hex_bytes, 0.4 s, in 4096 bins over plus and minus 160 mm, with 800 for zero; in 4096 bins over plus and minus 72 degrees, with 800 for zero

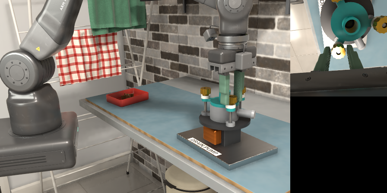R 194 244 750, 0 100 0, 86 0 52, 33. Camera 408, -2 29 96, 100 6 0

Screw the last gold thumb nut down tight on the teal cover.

8067FC7FE800800800FFF
